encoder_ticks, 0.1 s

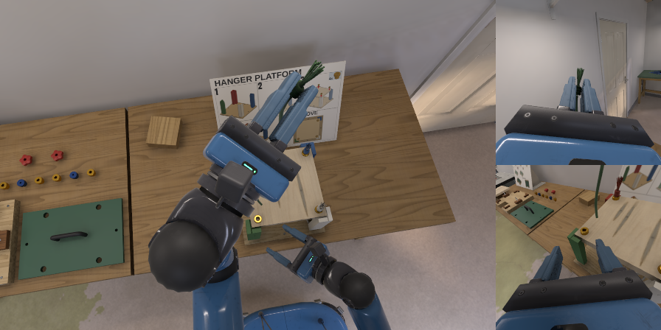R joints -26 -3 136 17 -73 166, 470 39 1070, 64 61 -47, 69 -72 0, 64. L joints -3 70 118 41 -86 164, 583 45 1617, 70 -69 17, -60 -71 -36, 15. Torso joints 682. Base. Camera 390 133 1940, 33 -5 -94, -17 -99 -1
1756,2016,3600,2236,1215,3941,64,2016,2850,3385,2514,1069,3910,15,682,0,0,2048

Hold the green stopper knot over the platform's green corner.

1756,2016,3600,2237,1215,3940,64,2013,2821,3409,2510,1071,3914,11,682,0,0,2048
